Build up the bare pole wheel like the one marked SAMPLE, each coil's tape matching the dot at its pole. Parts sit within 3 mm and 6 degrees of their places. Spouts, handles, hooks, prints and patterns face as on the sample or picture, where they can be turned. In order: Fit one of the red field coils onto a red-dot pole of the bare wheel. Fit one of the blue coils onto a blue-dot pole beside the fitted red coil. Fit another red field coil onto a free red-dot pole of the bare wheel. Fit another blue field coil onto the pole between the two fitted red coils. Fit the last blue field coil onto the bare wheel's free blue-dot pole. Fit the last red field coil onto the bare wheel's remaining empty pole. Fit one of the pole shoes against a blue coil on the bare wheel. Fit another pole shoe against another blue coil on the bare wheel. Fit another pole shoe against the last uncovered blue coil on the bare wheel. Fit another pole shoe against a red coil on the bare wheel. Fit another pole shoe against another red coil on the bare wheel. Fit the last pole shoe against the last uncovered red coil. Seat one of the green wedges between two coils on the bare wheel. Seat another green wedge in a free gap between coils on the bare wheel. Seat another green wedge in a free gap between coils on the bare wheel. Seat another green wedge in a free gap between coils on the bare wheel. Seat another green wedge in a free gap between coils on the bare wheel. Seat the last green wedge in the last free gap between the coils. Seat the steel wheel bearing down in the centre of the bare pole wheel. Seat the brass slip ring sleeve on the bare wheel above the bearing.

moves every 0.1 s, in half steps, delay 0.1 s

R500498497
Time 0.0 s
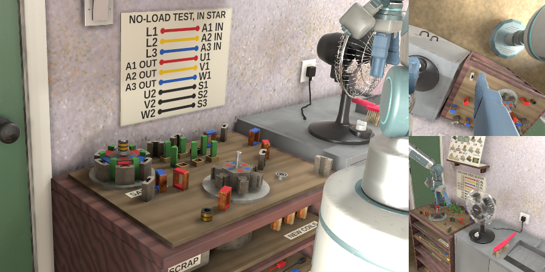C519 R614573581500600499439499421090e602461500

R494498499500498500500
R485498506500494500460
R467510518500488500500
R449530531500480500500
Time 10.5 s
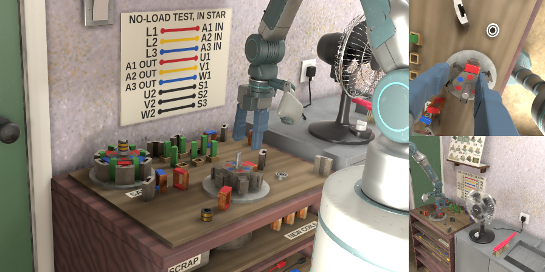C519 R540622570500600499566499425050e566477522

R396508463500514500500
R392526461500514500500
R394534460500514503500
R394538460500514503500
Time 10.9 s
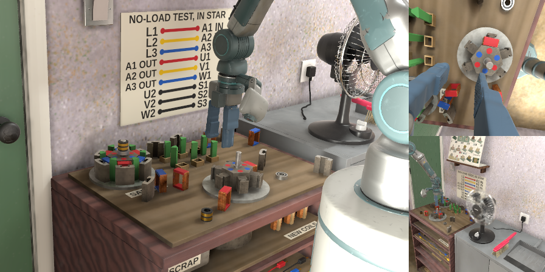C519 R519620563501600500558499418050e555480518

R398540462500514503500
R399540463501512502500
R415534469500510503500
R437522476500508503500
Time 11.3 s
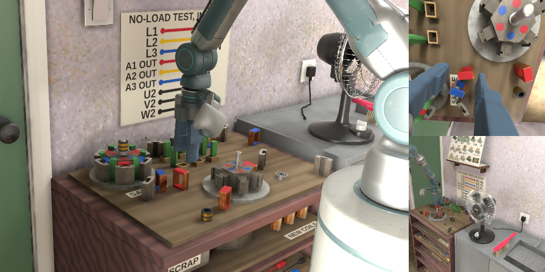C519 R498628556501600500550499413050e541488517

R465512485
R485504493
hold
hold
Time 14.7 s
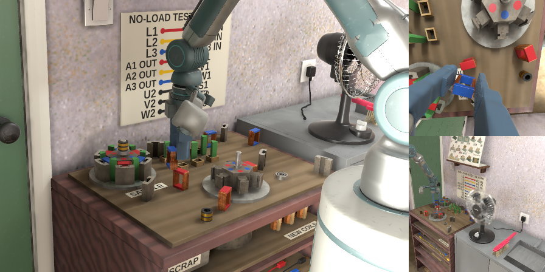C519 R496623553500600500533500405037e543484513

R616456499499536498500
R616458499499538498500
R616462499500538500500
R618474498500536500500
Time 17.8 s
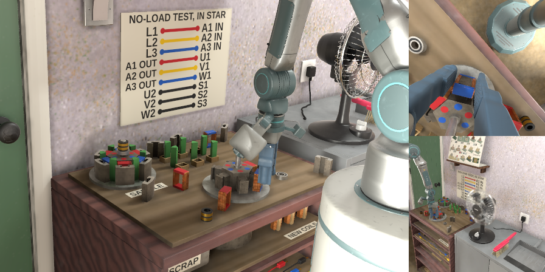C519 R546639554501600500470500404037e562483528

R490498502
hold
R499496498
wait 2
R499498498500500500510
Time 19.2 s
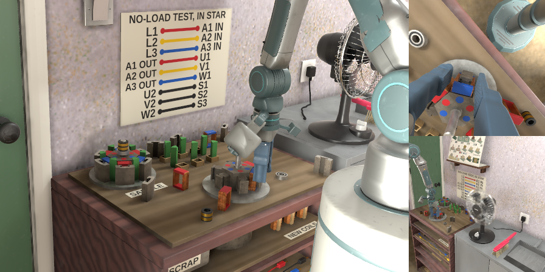C519 R544637555501600500470500405044e561483527

R478430479
R460424464501504502500
R444434451501506502500
R430462442500508500500
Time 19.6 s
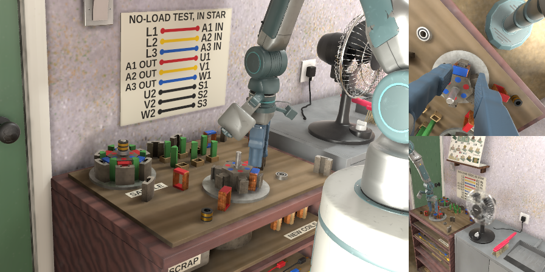C519 R538624550500600500468500405044e563475517

R422496437500508500500
R422528437498508501500
R427548441498508501500
R440548452500508503500
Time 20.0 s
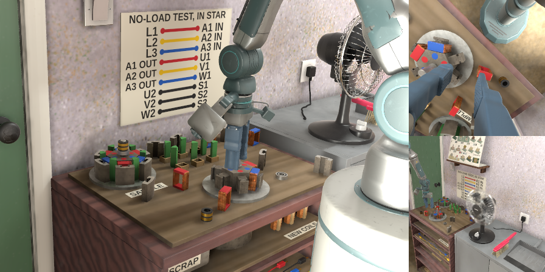C519 R523625538501600500463501407044e555474508

R456538465500506503500
R475522478
R491510491
hold
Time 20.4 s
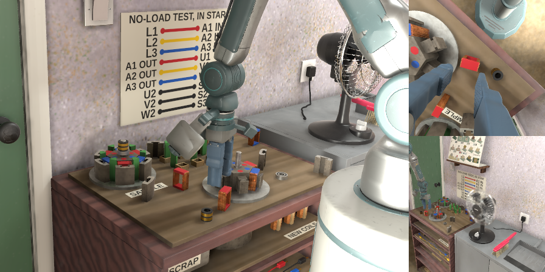C519 R515632532501600500459501409044e545480508

hold
R502498499
R502500499
R503508498
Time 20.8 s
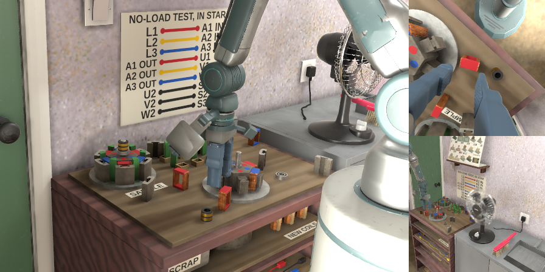C519 R515632532500600500459500409044e545480508

R504518499
R504530499499498498500
R503536500
R503530500
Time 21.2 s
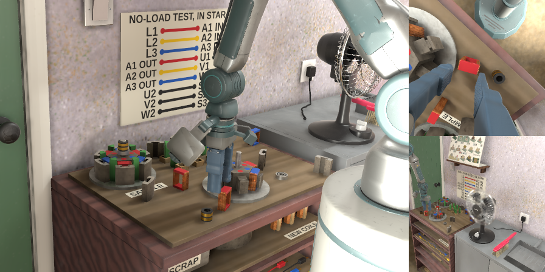C519 R515637532501600500460500408044e543482510

R503518500500500500460
R503506500500500500460
R503500500500500500460
R503496500501500502460
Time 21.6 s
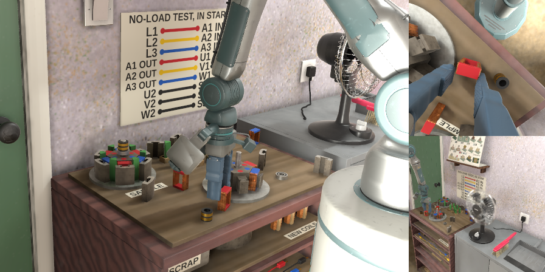C519 R515641533501600499460500408037e540486512

hold
hold
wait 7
R501476504
R499452513
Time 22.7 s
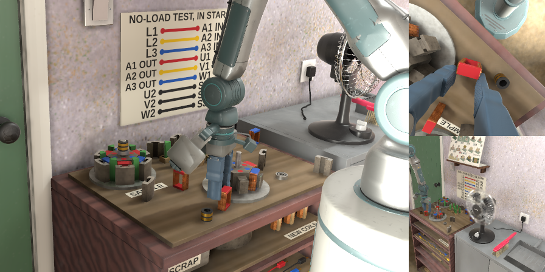C519 R516640533500600500460500408037e541486513

R492424530500498500500
R486412546500496500500
R477422572500494500500
R471446591500492500500
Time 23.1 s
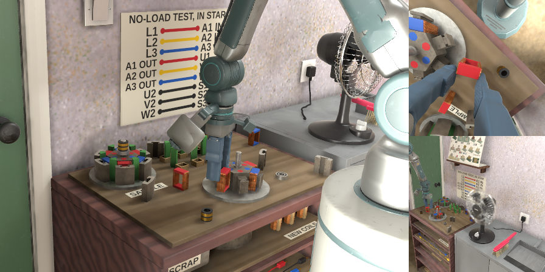C519 R514628538500600500461500408037e548479509

R466474605502490499500
R464498606502490499500
R471532588503492500500
R478560567501494502500
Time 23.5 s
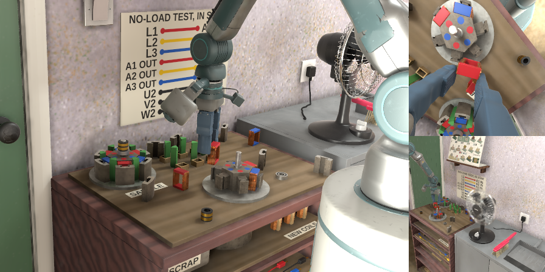C519 R507622558501600499467500405037e549482516

R489568537
R494558516
R500532503
R500510497503500500500
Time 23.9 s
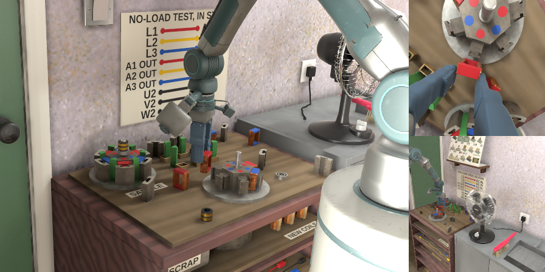C519 R504634568500600499470499405037e544493525

hold
hold
hold
hold
R504508495499500498500
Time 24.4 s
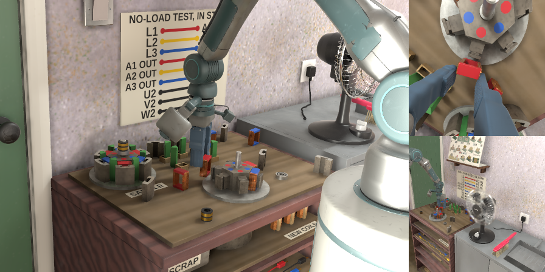C519 R504636568500600500470500405037e543494526

R507518493498500497500
R511516492
R515504494
R526498492
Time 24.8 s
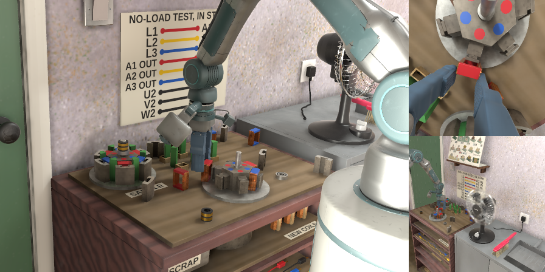C519 R505639567501600499470499405037e542496527

R532496490
R532496490
R529496489
R523498491
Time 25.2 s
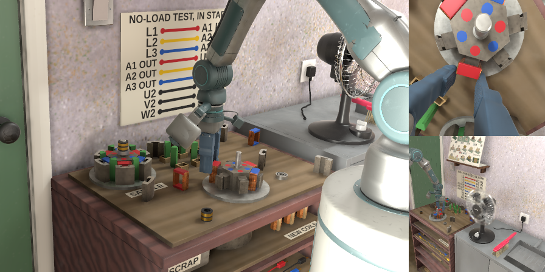C519 R511639566501600499470499405037e545494527

R513498494
hold
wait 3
R503496498500500500510
R503496498500500500507
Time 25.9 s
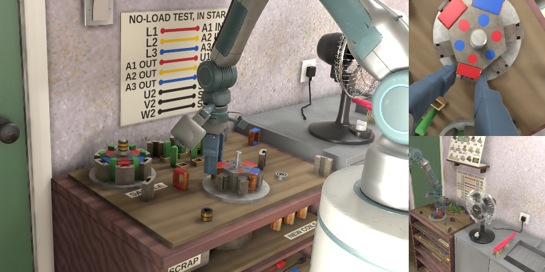C519 R513639565501600499470499405037e546493527

hold
R500498497
hold
hold
R500496497
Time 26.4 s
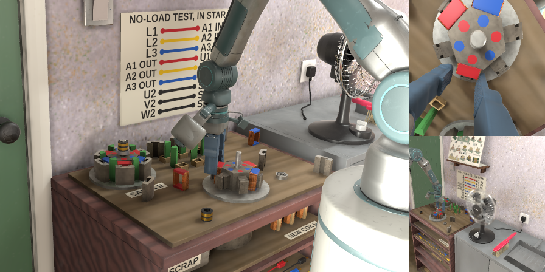C519 R513639565501600499470499405044e546493527

R499494496
R499482496
R500460497
R506440513500502500500
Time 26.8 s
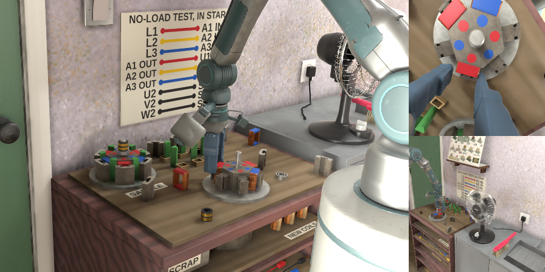C519 R513638565501600499470499405044e546492526

R516432537501504502500
R525446568500508500506
R534472594500512500500
R540496609500514500500
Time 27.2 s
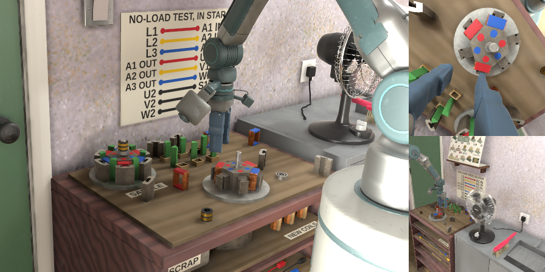C519 R516625574501600499466499406044e552486525

R541508615502514499500
R540508613502514499500
R539508612503514500500
R540508613503514500500
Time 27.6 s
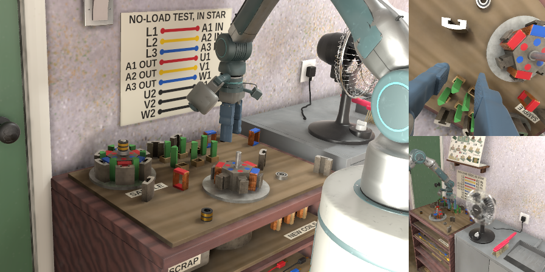C519 R524627597501600498457499410050e557494536

R542508612503514500500
R540508613502514499500
R539508612503514500500
R539508612503514500500
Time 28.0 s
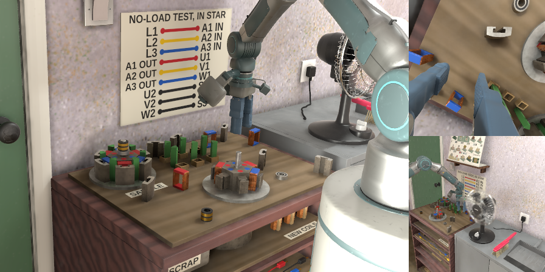C519 R532629620500600499449499414050e562506548

R539508612503514500500
R535508600503514500500
R528506578503510500500
R516502547503506500500
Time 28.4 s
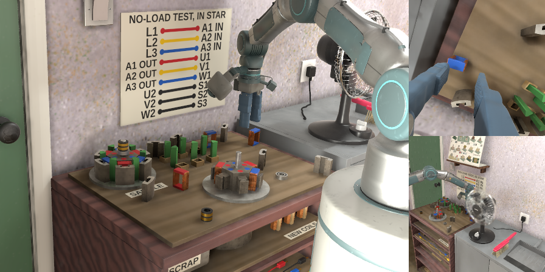C519 R540632642500600499440499420050e567524559

R507498520
hold
R501496494502500499500
hold
